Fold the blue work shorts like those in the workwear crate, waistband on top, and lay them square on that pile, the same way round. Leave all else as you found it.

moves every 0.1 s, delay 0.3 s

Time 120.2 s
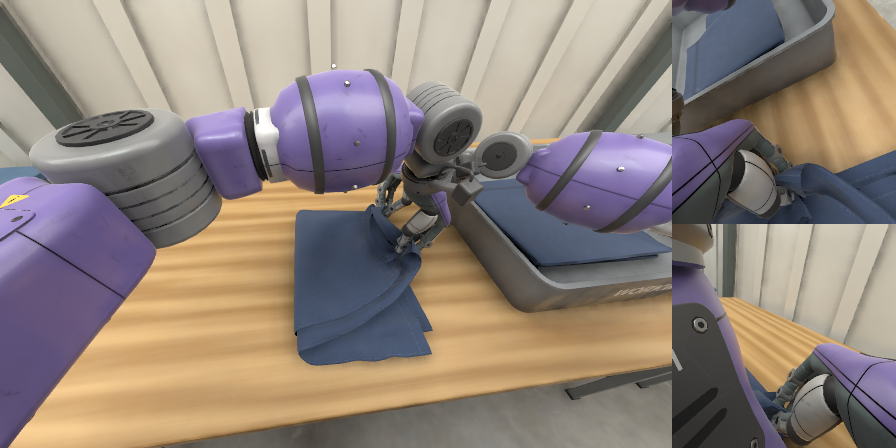C543 R527576344457590489445484582002t516539624i523555625m504556625r487552622e611537275 L531576316458590489418457461000t515458623i526446625m504444625r488449622e460524290 E491543

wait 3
Rt502525489i497487494m500493497r500501500 Lt503478490i494513494m500508496r500499499
Rt501510496i498496498m500499499r500505500 Lt502493497i495505497m500502498r500494499
Rt500497500i499504500m500503500r500507499 Lt501507501i496495500m500496500r500490500
Rt500494501i501505500m500504500r500508499 Lt502510502i499494500m500495500r500492500
Rt500494501i500505500m500503500 Lt503511502r500495500
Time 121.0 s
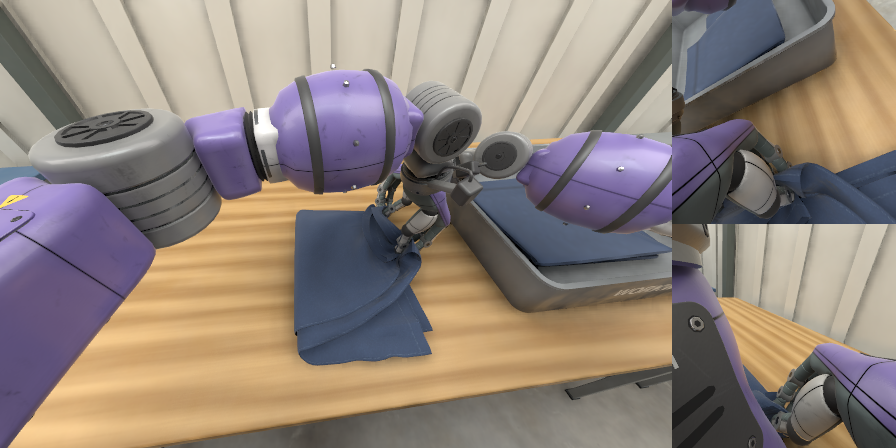C543 R527575344457590489445484582002t515539623i521555625m504557625r487553622e612537275 L531576316458590489418457461000t513457623i523445625m504444625r487449622e460524290 E491543

Rt500495501i500503501 Lm500498500
Rt500498500i500501500 Lt500502500
Rt500498500i500501500m500502500r500502500 Li500499500m500499500r500498500
Rt500495500i500506500m500506500r500506500 Lt499505500i500494500m500493500r500493500
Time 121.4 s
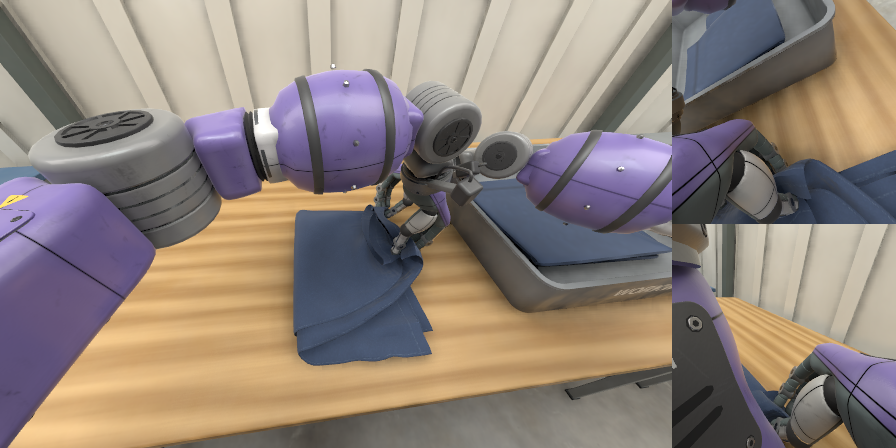C543 R527575345457590489445484582013t515533624i521561625m504561625r487561621e612537275 L531576316458590489418457461013t515467625i521439625m504439625r487439622e460524290 E491543

hold
Lm500495500
Ri500501500
hold
Rt500499500i500501500m500501500r500501500 Li500499500
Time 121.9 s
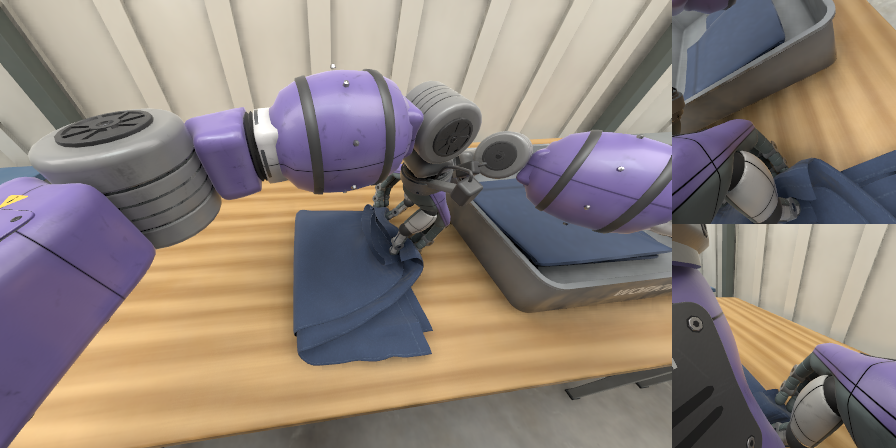C543 R527575344457590489445484582023t515528624i521566625m504566625r487566621e612537275 L531576316458590489418457461023t515472625i521434625m504434625r487433622e460524290 E491543

Rt500494500i500505500m500505500r500506500 Lt500505500i500495500m500495500r500495500
hold
hold
hold
hold
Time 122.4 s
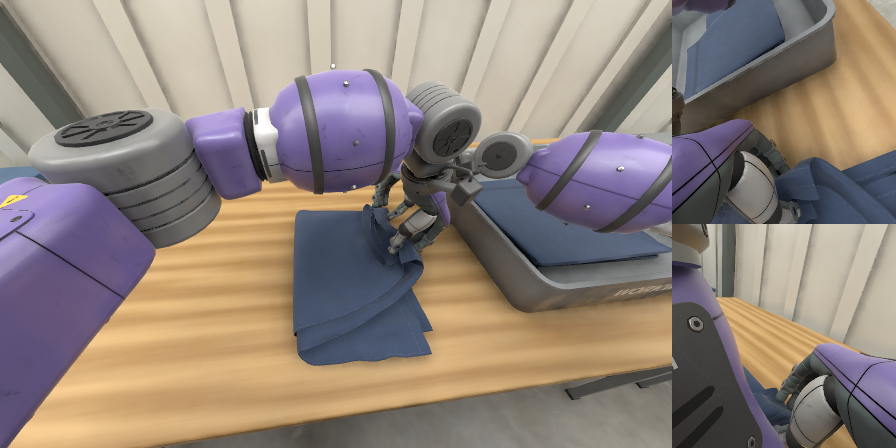C543 R527575344457590489445484582028t515525624i521569625m504569625r487569621e612537275 L531576316458590489418457461028t515474625i521431625m504431625r487431622e460524290 E491543

Ri500501500m500501500 Li500499500
Rt501497500i500503500m500503500r500502500 Lt501503500i500497500m500497500r500497500
hold
Rt500498500 Lr500498500
Lt500501500
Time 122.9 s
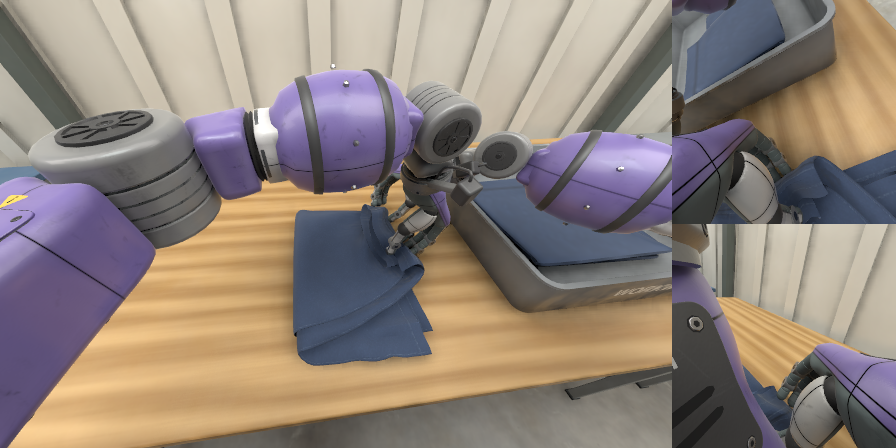C543 R527576344457590489445484582037t515521624i521573625m504573625r487573621e612537275 L531576316458590489418457461036t514478625i521427625m504427625r487427622e460524290 E491543

hold
Rr500501500 Lt500501500
R501497500500500499500 L502497500
R502493500t500499500i500501500m500501500 L504492499t500501500i500499500m500499500r500499500
R503489501501500499500 L505488499500500499500
R503488501501500498500i500501500m500501500r500501500 L504487499501500498500t500501500i500499500
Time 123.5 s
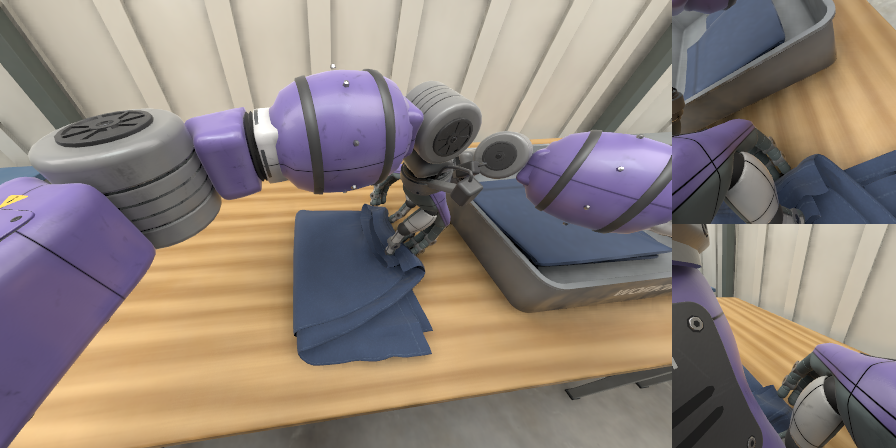C543 R527575344458590489445484582042t515519624i521575625m504575625r487576621e612537275 L531575316458590489418457461042t515481625i521425625m504425625r487424622e460524290 E491543

R503486502t500498500i500501500m500501500r500502500 L503486499501500498500t500502500i500498500m500499500r500499500
R502485503500500497500i500501500 L503485500501500497500i500499500r500499500e497489499
R502484504501500497500t500498500i500502500m500502500r500502500 L502485500501500497500t500503500i500498500m500498500r500497500e494485498
R501484504501500496500 L499486499501500496500t500501500m500499500r500498500e492486499
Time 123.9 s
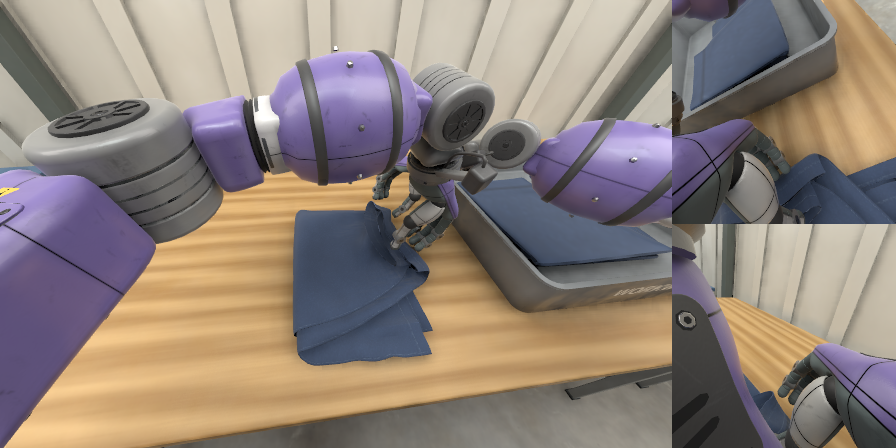C543 R528571345460591490444485582043t515518624i521576625m504576625r487576621e612535275 L533571315459591490418459461043t515482625i521424625m504424625r487423622e461522290 E491543

R500483505501500496500t500497500i500504500m500504500r500503500 L496486497501500495500t500504500i500496500m500496500r500496500e488490500
R499482506501501495500t500499500i500501500m500501500r500501500 L493486496501500495500t500501500i500499500m500499500r500499500e482490499
R499482507501502495500t500495500i500505500m500505500r501505500 L490486495501500494500t500505500i500495500m500495500r500495500e477489498
R499482507501502495500t500499500i500501500m500501500r501501500 L488486493501500493500t500501500i500499500m500499500r500499500e474492498
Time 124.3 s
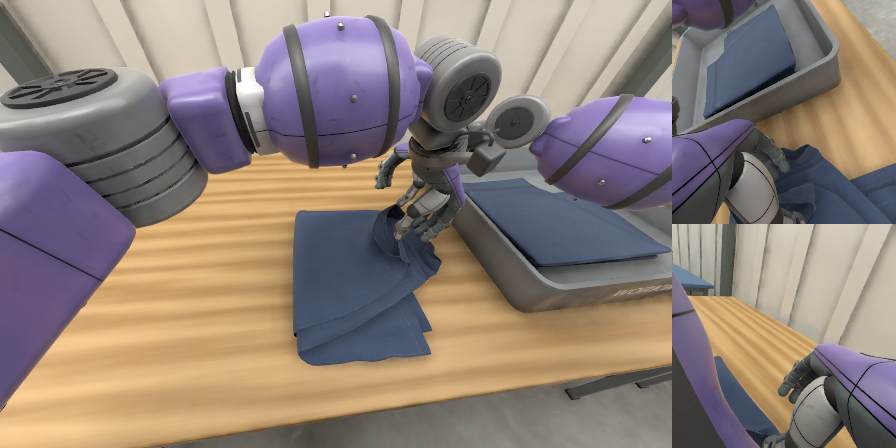C543 R529565347464593491444486582047t515516624i521578625m504578625r487578621e611533277 L533565315464593491416464461047t515484625i521422625m504422625r487421622e459517290 E491543

R498484508501502494500t500493500i500506500m500506500r500506500 L486489492501500493500t500506500i500494500m500494500r500494500e472498498
R497486508501502494500t500499500i500501500m500501500r500501500 L484491492501500493500t500501500i500499500m500499500r500499500
R497485509501502494500t500494500i500506500m500506500r500506500 L484491493502500493500t500506500i500494500m500494500r500494500
R497487508501502494500t501499500i500501500m500501500r500501500 L483492492502500494500t500502500i500499500m500499500r500499500
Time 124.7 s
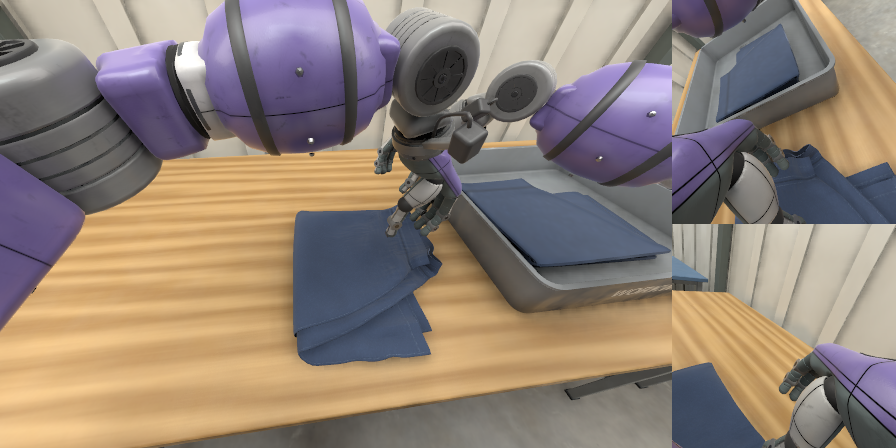C543 R529558349470595492445489583054t515513624i521582625m504582625r488582621e608529280 L529560313472596493413472460055t515488625i521418625m504418625r487418622e451513289 E491543

R497489507500502495500t501493500i500506500m500506500r500507500 L485494493501500495500t500507500i500494500m500494500r500494500
R498492506500502496500r500505500 L487496494501500495500
R498495504i500504500 L491498496
Rt500498500 L496499498
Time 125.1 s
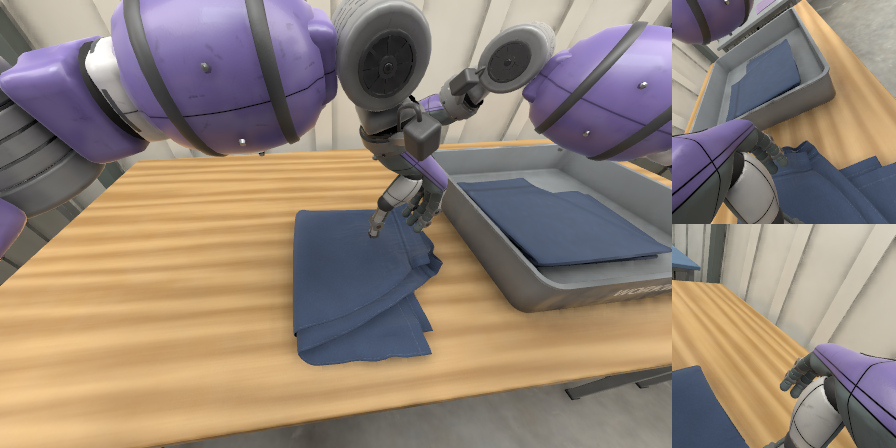C543 R528552353478597495447493584063t515508625i521586626m504586625r488586621e604526284 L523556310481598496411481459063t515492625i522414625m504414625r487413622e439514288 E491543

hold
hold
R503500496500503499500t500501500 L495500503500501499500
R506500492500505498500t499500500r500499500 L489500505500502498500t500498500i499501500m500501500r500501500
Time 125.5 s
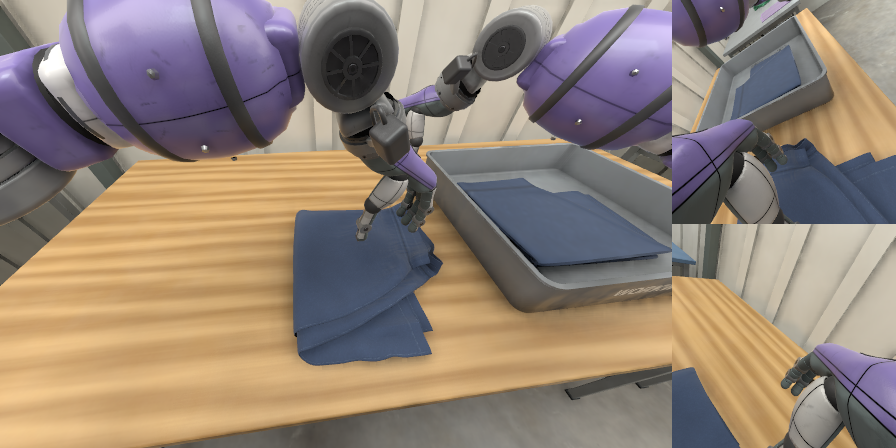C543 R528550354481598495448494585072t515503625i521590626m504590625r488591621e602524286 L520555308485599497410485459072t515497625i522410625m504410625r487409622e433515286 E491543

R508500489500507498500t500505500i500498500m500498500 L485500507500503498500t501492500i499505500m501503499
R508500488499507499500t500501500i500499500m500499500 L484500508500504498500t500497500i500502500m500502500r500502500
R508500487499508499500t500503500i500499500r500499500 L483501508500504497500t500496500i500503500m500502500
R508500487499509498500t500499500r500499500e509493490 L483501508500505497500t500501500i501500500r500502500
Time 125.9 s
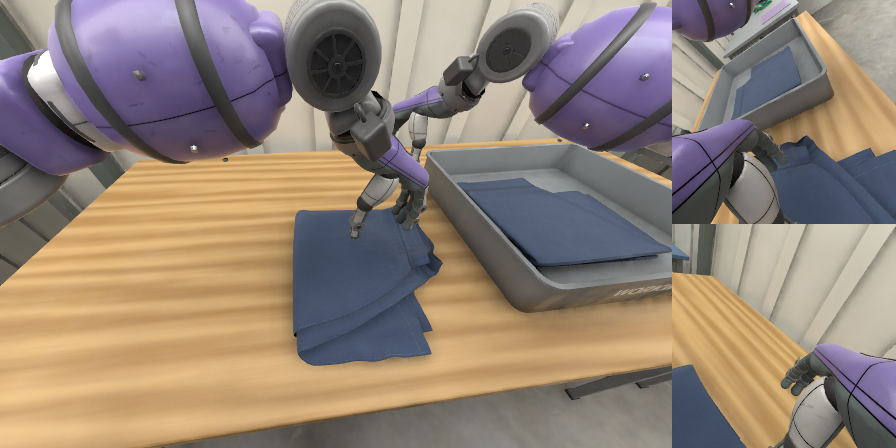C543 R529550352482598496451495587072t515503625i521590626m504590625r488591621e603524285 L517555310487599497409487461071t515496625i521410625m504410625r487409622e431516286 E491543

R508500485499510498500e508495491 L482500509500505498500i500500499
R508499484499510498500t500501500i500499500m500499500r500499500e509496490 L481500509500505498500i500499500r500502500
R507501483498510498500t500504500i500498500r500499500 L481501509500504497500t500496500i500503500m500501500
R506499483499511498500t500501500m500498500r500498500 L481500510500504497500t500499500i500502501m500502500r500502500
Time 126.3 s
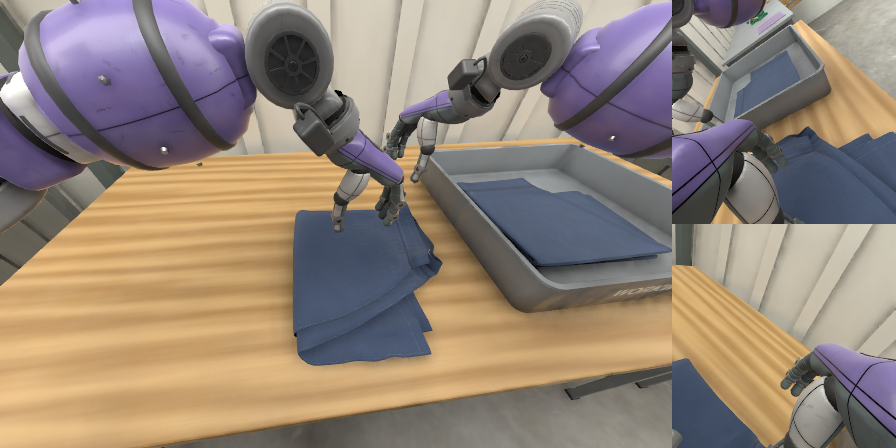C543 R533551347484599497463497593069t515505625i521589626m504589625r488590621e607523281 L510556313490600498406490467064t515492625i521413625m504413625r487411622e424520284 E491543

R505500482499512498500t500503500 L481502510500505497500t500498500i500503500m500501500r500502500
R505499481499512498500t500507500i500496500m500497500r500498500 L481501510500505497500t500493500i500505500m500503500r500502500e487505493
R503500480499513497500t500501500i500499500m500499500 L481501510500505497500t500499500i500501500m500501500
R501500479498513497500t500505500i500497500m500498500 L483501511500505498500t500494500i500503500m500503500r500502500
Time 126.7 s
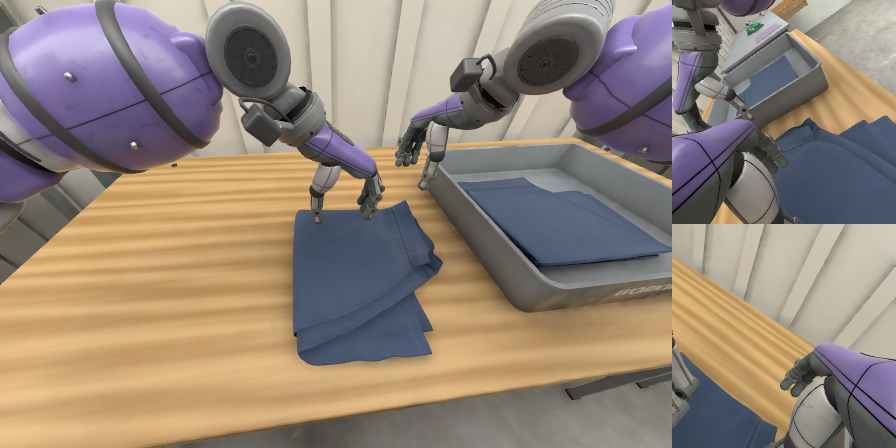C543 R536550340486599498477499597066t515507625i521587626m504588625r488588621e610521278 L503555317494600499404494473061t515491625i521415626m504414625r487413622e418523281 E491543

R499500479498514497500t500497500i500501500m500499500r500499500 L485502510500505498500t500502500i500499500
R498500479499514498500t500499500r500498500 L486502509500504498500r500502500
R495501478499514498500t500497500i500499500m500499500 L487502509501504498500i500499500
R493501476499515497500t500500499i500498500m500498500r500498500 L489502509501504498500t500501500m500501500
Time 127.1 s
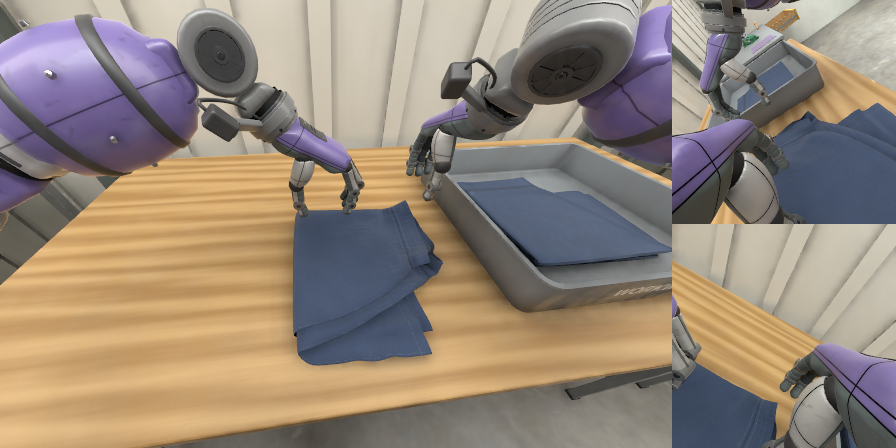C543 R537550331489599498496501600059t515511625i521585626m504586625r488587621e611520276 L496556321498600499402498481054t515487625i521418626m504416625r487415622e414526279 E491543

R490501475498516497500t500504500 L491503509500504498500i500501500r500501500
R488502474498516497500t500501500m500498500r500498500e481487518 L492504509500504498500t500499500m500501500
R486503473499516498500t500504500i500498500e477480517 L492505509500504499500t500496500i500502500m500501500r500501500
R484503472499517497500t500507500i500495500m500497500r500498500e472473518 L492505509501504499500t500499500i500501500m500501500r500501500
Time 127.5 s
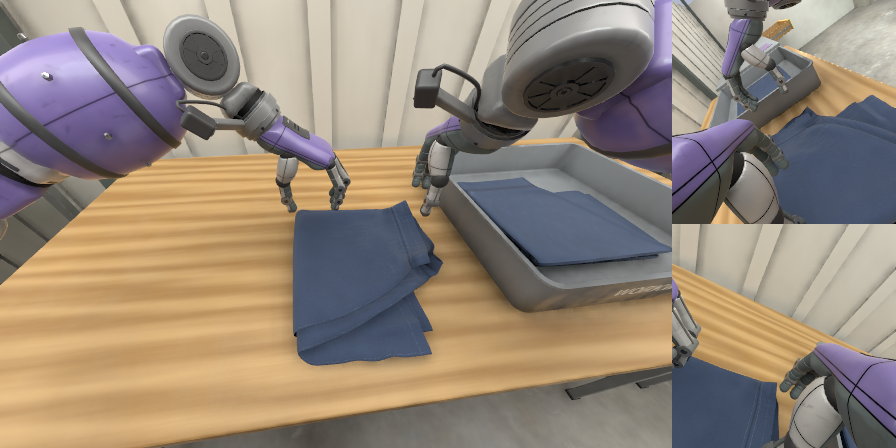C543 R535550322492600500517502598060t515510624i521584626m504584625r488585621e608518279 L491556325501600500401501486056t515489625i521418625m504417625r487417622e412528278 E491543

R483505473499517497500t500501500i500500499m500499500e467469517 L493506509500504499500t500498500i500502500m500501500
R482505474499517497500t500504500i500497500m500497500r500498500e463469516 L494505509500503499500t500500499i500501500r500501500
R481505475499517498500t500497500i499500500m500499500e460472515 L495506508500503499500m500501500
R481505477499516498500t500498500i500499500e457476513 L495506507501503499500
